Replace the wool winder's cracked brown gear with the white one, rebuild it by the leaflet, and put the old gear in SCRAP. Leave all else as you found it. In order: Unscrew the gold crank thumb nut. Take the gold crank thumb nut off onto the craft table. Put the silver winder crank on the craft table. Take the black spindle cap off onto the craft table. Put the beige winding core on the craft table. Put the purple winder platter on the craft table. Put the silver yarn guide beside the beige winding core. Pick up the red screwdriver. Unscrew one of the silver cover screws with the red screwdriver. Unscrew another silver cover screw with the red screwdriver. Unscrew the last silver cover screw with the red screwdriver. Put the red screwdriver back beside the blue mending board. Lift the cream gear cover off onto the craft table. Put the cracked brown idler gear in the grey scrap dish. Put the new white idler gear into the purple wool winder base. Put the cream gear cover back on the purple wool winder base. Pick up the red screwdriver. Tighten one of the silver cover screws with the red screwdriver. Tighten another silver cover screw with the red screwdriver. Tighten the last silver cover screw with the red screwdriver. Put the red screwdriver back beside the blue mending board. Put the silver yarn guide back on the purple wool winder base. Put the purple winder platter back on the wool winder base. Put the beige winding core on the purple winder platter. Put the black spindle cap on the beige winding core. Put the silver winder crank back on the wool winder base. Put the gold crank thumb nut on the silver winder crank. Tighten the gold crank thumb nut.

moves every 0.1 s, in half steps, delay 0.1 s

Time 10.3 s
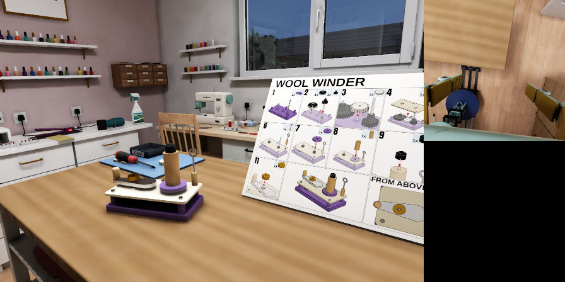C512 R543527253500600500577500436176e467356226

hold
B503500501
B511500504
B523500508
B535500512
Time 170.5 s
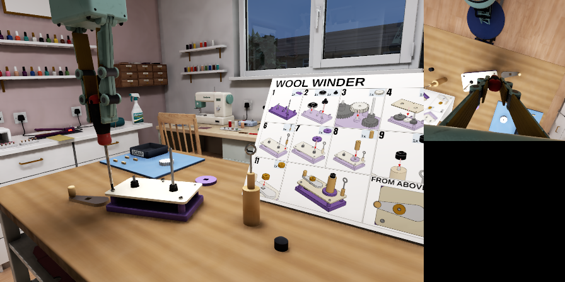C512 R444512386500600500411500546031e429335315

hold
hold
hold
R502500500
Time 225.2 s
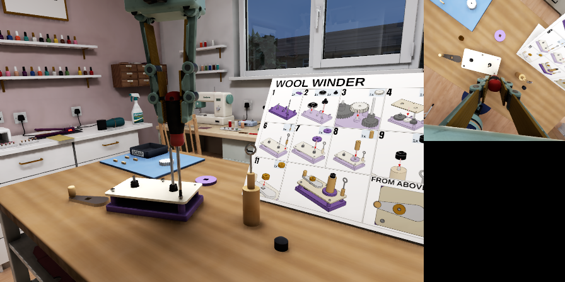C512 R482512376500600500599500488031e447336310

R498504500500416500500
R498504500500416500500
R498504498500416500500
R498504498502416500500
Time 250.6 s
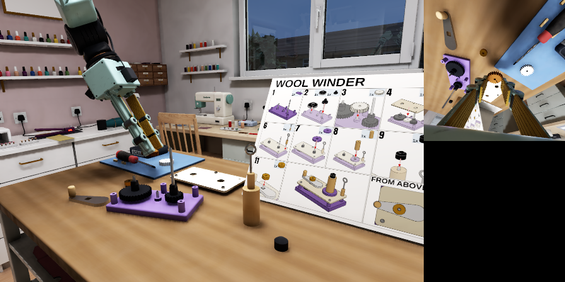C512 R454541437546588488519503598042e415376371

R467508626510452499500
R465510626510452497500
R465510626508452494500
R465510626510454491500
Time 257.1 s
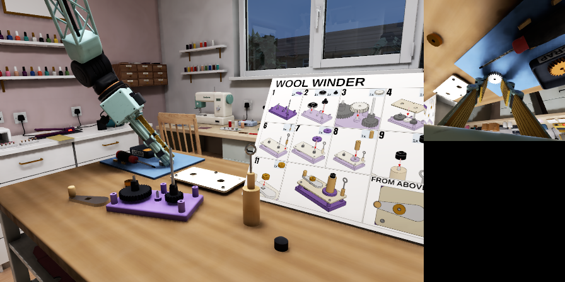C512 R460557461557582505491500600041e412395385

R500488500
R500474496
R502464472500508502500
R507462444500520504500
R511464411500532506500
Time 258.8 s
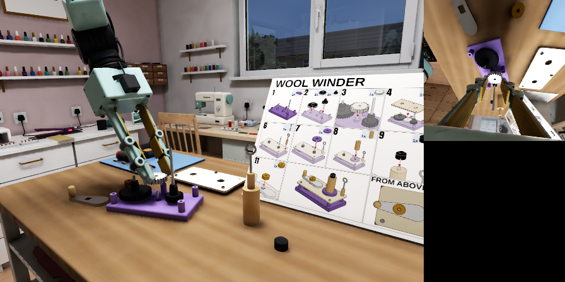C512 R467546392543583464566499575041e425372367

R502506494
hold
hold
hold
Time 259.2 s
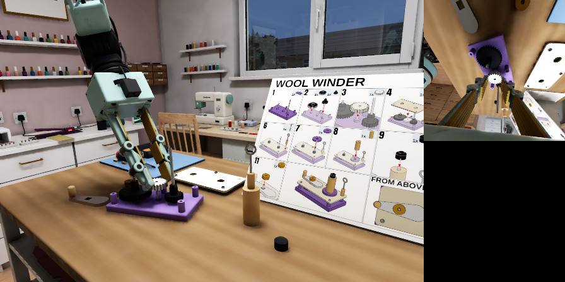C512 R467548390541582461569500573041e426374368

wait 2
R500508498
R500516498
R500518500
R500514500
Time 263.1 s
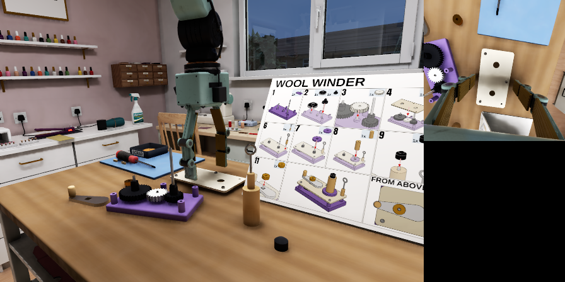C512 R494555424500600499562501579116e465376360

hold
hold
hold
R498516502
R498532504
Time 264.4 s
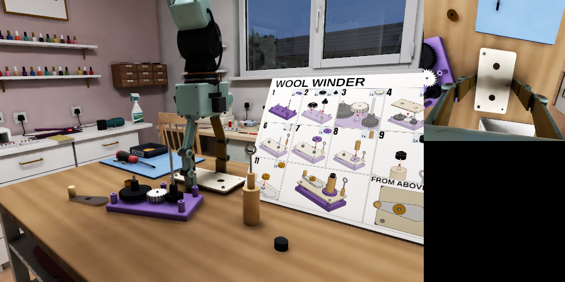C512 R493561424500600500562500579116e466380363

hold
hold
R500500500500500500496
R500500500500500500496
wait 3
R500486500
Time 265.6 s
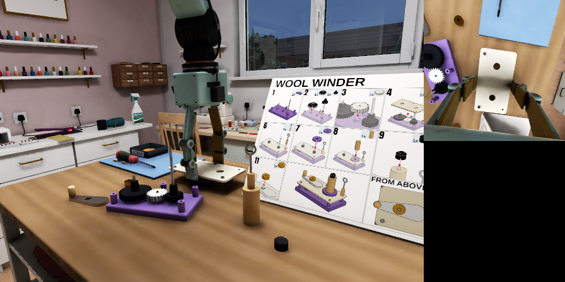C512 R493552423501600501561499579099e464375359

R459396450498486502500
R446404437496482500500
R440414425496478502500
R433430418496476502500
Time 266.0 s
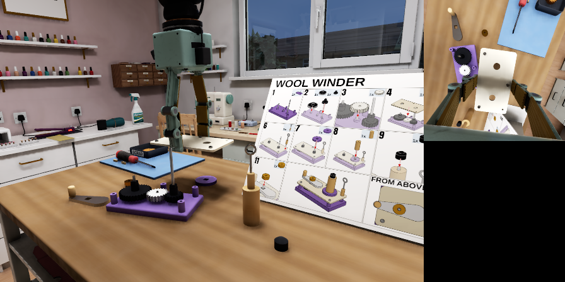C512 R483532412501600502551498586099e455358344

R429444412494474502500
R433472418494476502500
R444498429494480504500
R463520454494486504500
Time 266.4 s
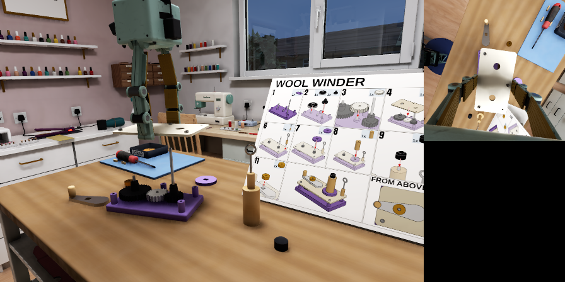C512 R469522395502600502535497593099e444344328

R483528479
R496522492
R500508498
hold
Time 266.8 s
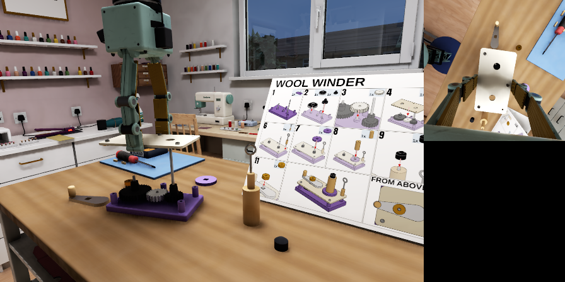C512 R466527390500600499531501595099e443344328

hold
hold
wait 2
R500518498
R498538498
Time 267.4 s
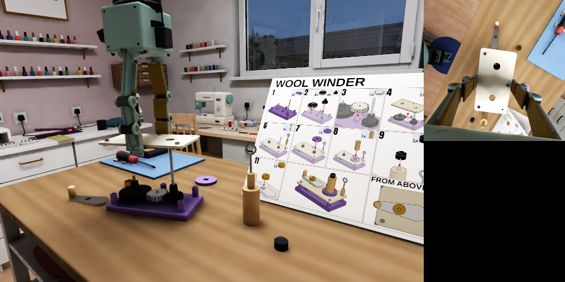C512 R466526390500600500532500595099e443344328

R498560500
R500568500
R500572500
R500564498
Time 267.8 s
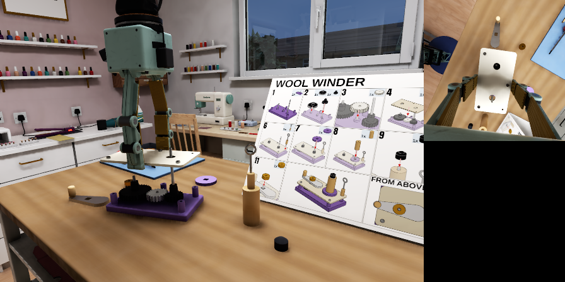C512 R466538390500600499531501595099e446350337

R500546498
R500530500
R500518500
R500512500
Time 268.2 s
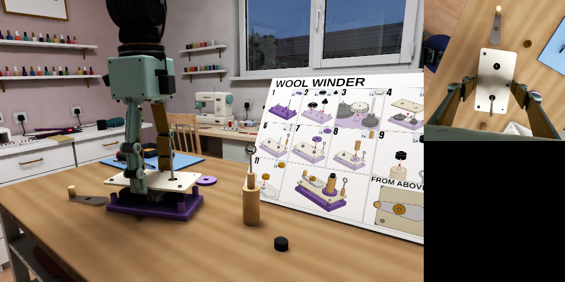C512 R466548390500600500532500595099e449356345

R500506500
hold
hold
R500508500
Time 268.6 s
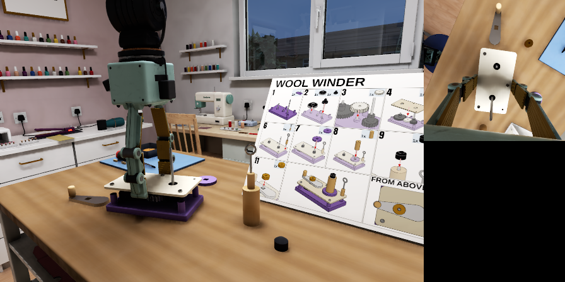C512 R466550390500600500532500595099e450357346

R500518500
R500520500
R500514498
hold
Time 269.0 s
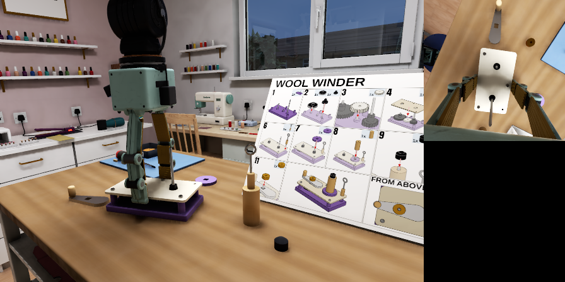C512 R466553390500600499532501595099e450359348

R500502500
hold
hold
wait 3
R500500500500500500517
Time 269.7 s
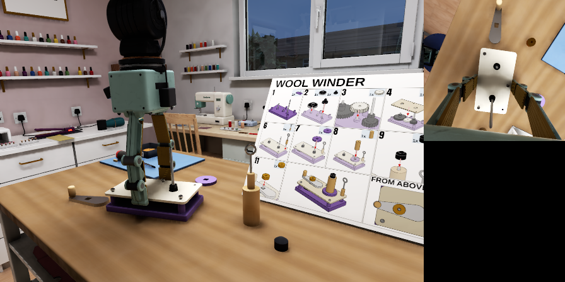C512 R466554390500600500532500595099e450360349

hold
hold
hold
hold
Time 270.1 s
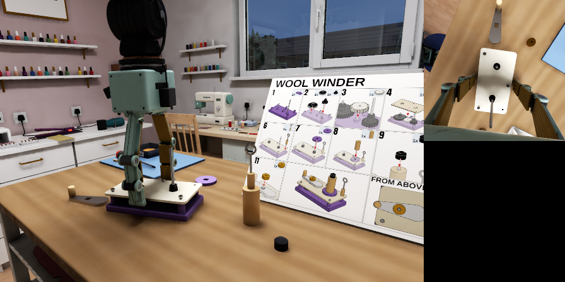C512 R466554390500600500532500595116e450360349

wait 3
R498482504
R493462514498502498500
R480446539494504492500
R466446566489508487500
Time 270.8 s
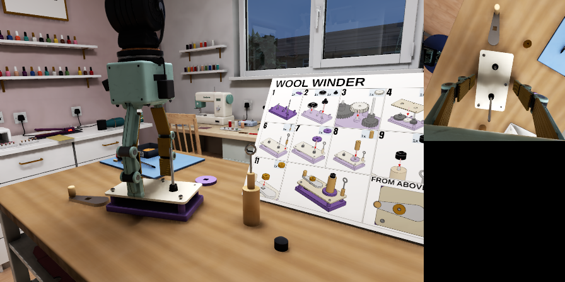C512 R465549392501600499533501595116e449358346

R453456589485510481500
R448470601483512477460
R446488609483514475460
R444496611485514475460
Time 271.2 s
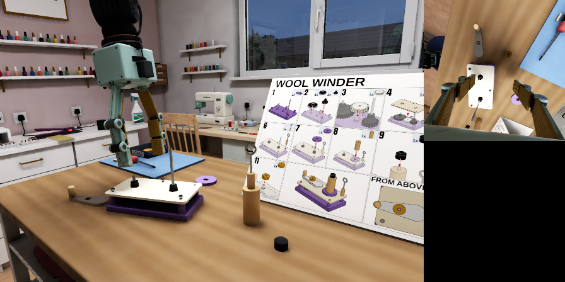C512 R455540411513598488540506591111e434359352

R444502609487512475460
R444506609486510473460
R444510609486510473472
R444514609488512473500
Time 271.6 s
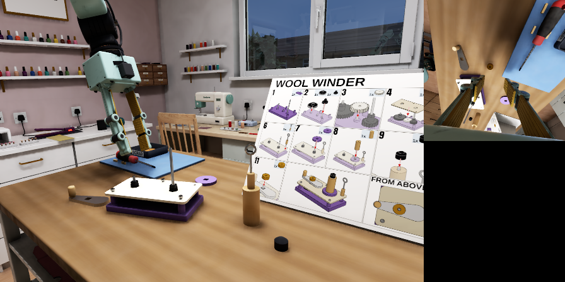C512 R444540433528592474550509586054e419375370

R450516601491510475500
R451518595493508474500
R457518587493506476500
R459518581493506478500
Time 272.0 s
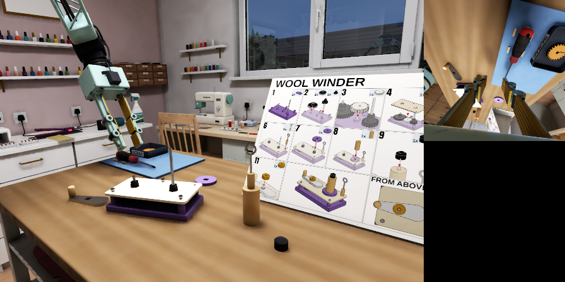C512 R433542454540584464558507581048e406399387

R462518574495506478500
R464518570495504478500
R468516564495504480500
R473516554495504484500
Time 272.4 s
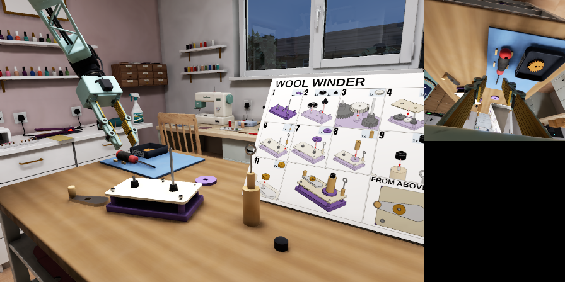C512 R425545469549576457563503577048e397425399

R480514539497502486500
R487510525497500490500
R495506512
R498504504500498496500
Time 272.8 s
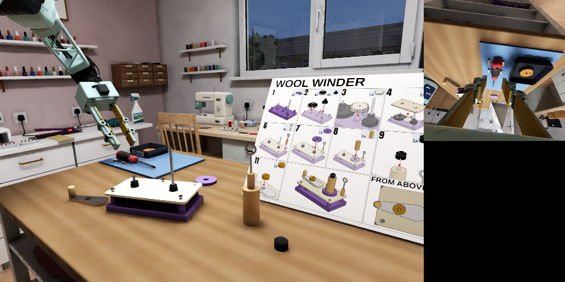C512 R421547477552572454565501576048e392447405

hold
hold
hold
hold
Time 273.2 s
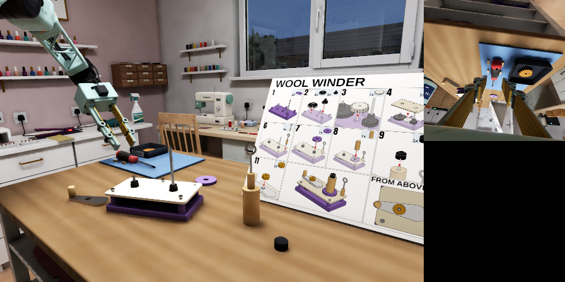C512 R421547477554571454565500576048e391449405

R500500500
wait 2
R502518498
R502536498
R502546498
R500542500
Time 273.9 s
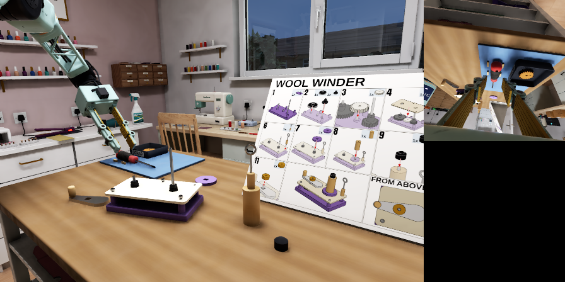C512 R421551477554571454565500576048e391450406

R500530500
R500518500
hold
hold
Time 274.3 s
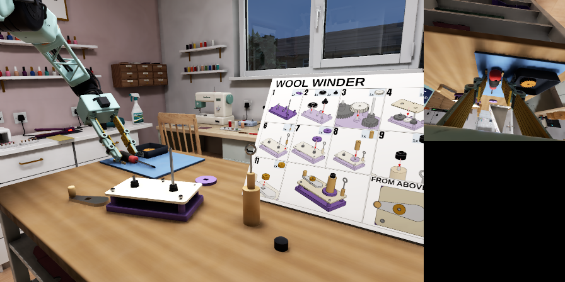C512 R421557477554570454565500576048e391455407

hold
R498500500500498500460
R500500500500498500460
R500500500500500500460
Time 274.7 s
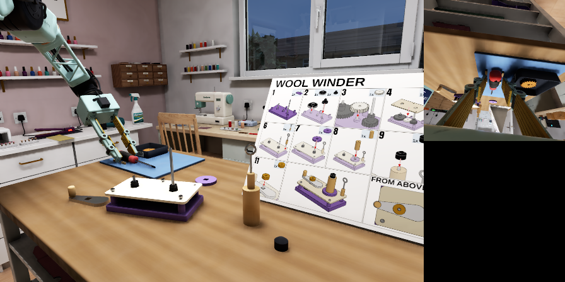C512 R421558477554571454564500577048e391454406

hold
hold
hold
hold
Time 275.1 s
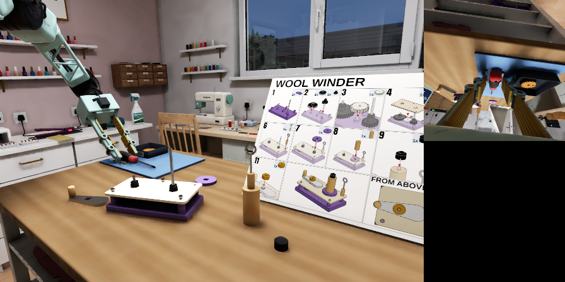C512 R421558477554571454564500577048e391454406

R500500500500500500462
hold
hold
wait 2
R502482498506500508500
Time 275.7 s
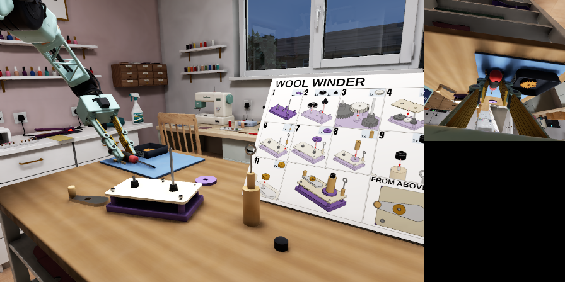C512 R421558477554571454564500576032e391454406

R506466496515500517500
R508452494521500525500
R510450491522500529500
R512448491520502529500
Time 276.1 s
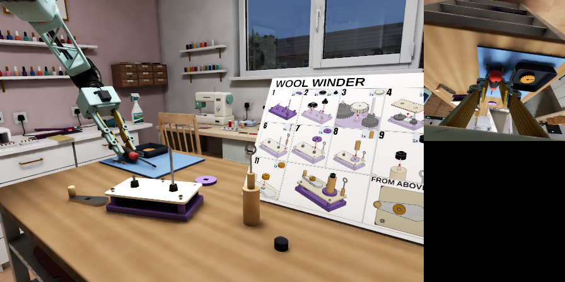C512 R422552476549578461564499577032e394437403

R515448489522502529500
R517448485522502531500
R521446483524502531500
R525446481526502535500
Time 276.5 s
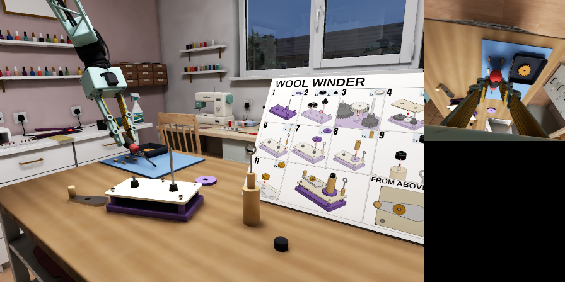C512 R425542473533591474564499577032e404408392

R531448474526500537500
R538448470528500538500
R544448465531502542500
R548450461531502542500
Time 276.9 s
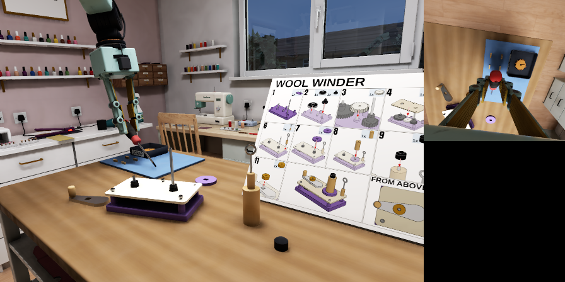C512 R431532468510599493564499577032e419382376

R550458461528500540500
R546468463526500539500
R546476465524500535500
R546482465524500533500
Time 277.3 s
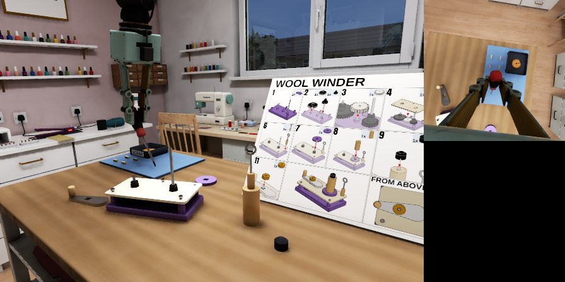C512 R440524460483597515564499577032e436365358

R544484465524498533500
R544490465524498533500
R546494465524500533500
R542498469522500529500
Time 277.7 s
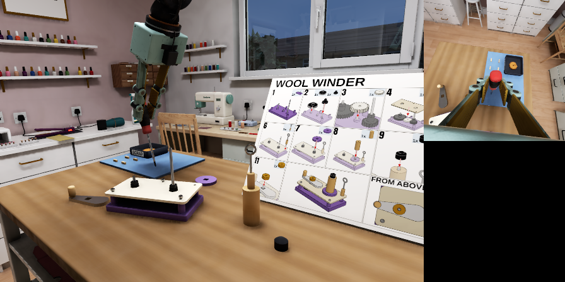C512 R450520452463587532564499577032e452361349

R533500478519498525500
R519506487511498515500
R508514496
R500518500
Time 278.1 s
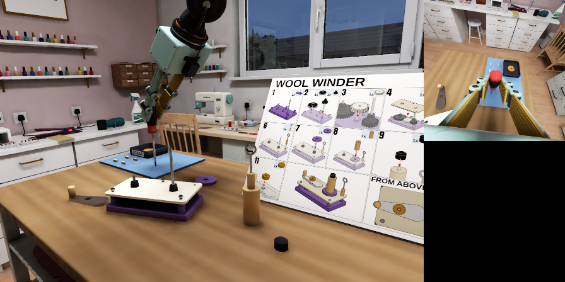C512 R457520447450575543564500576032e465364346

R498516500
R500512500
hold
hold
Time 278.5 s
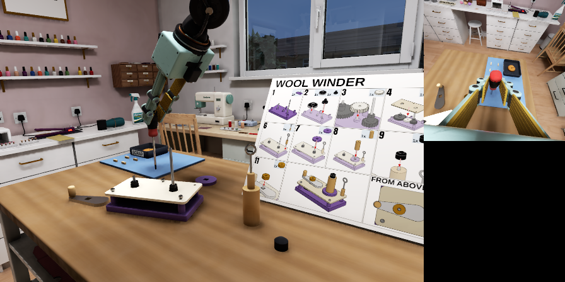C512 R457522447449574543564500576032e467365348

R498510500
hold
R496510500491500488500
R494510502479500475500
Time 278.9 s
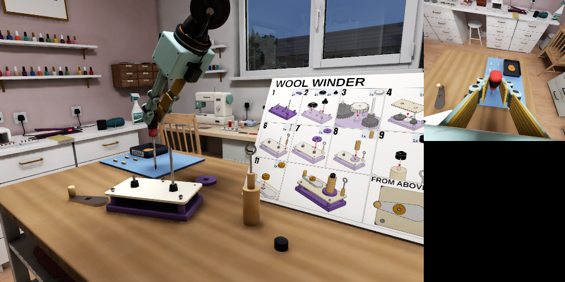C512 R457522447449574543564500576032e467365348

R490510507472500466500
R490510509474502463500
R492510506476502465500
R492510506478502467500
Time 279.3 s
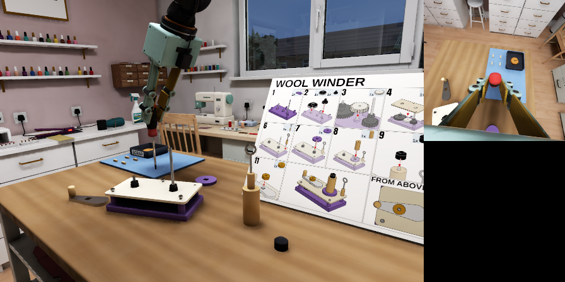C512 R456522447463589528564502577032e456362349

R494510508476500465500
R494510506476500465500
R494510506476500463500
R494512504476500463500
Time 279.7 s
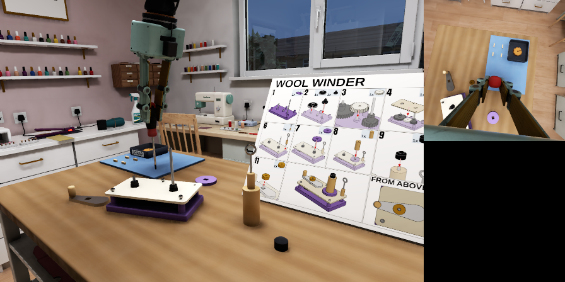C512 R454522449482598512564502577031e444362353

R496512504480502473500
R500512502
R504512500498500494500
R502512500
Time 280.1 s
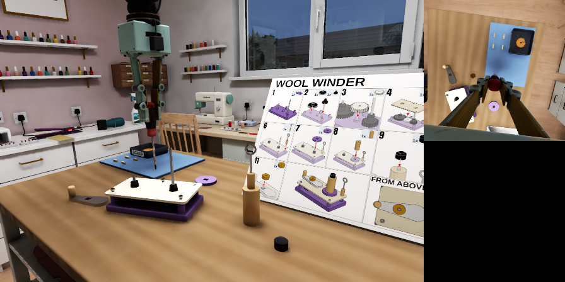C512 R453521450499600500565501576031e436365358

hold
hold
hold
R502502500
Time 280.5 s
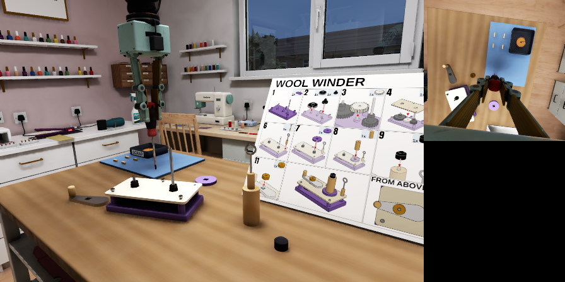C512 R453521449499600500564501576031e436365358

R506490498500498498500
R521474483500488498500
R540460466500474498500
R563458440500456500500
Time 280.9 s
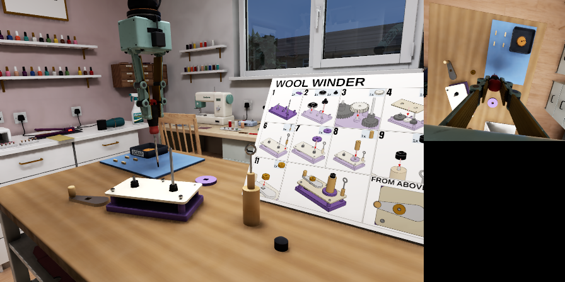C512 R456518447500600500559500580031e436363356

R578464423500444500500
R579470407498438500500
R572472398498434500500
R562478390496432498500
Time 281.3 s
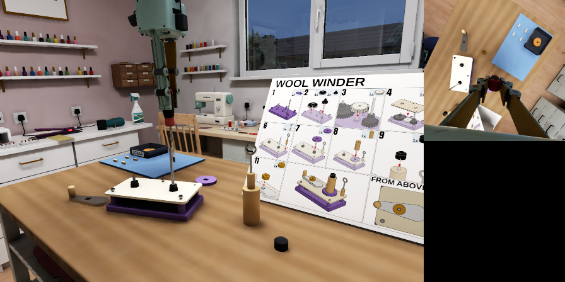C512 R472511430499600502522498598031e443354343

R553480385496430498500
R539484382496430496500
R527486376494430498500
R515490375494432498500
